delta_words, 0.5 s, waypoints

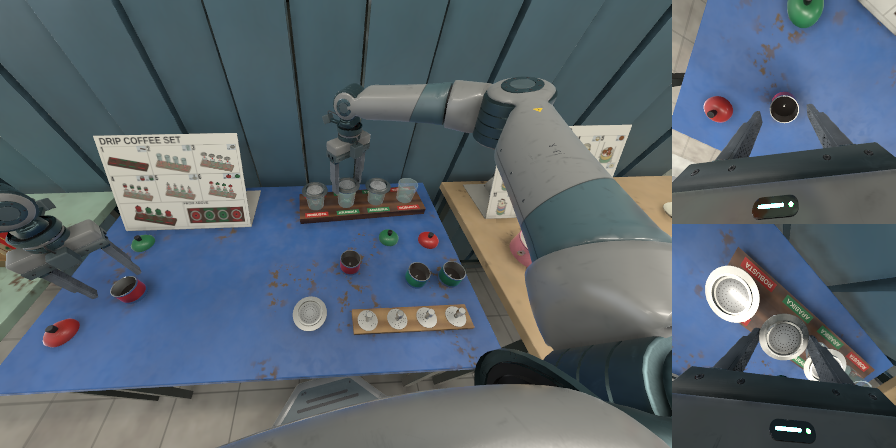R 38 483 600, 0 100 -1, 79 0 61, 86. L -553 515 261, 0 100 0, 73 0 68, 82. Base. Head -13 49. Camera 596, 0 75 66, 100 0 0

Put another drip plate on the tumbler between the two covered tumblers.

R down 13 tipaway 0 close 6 L right 0 B500500500
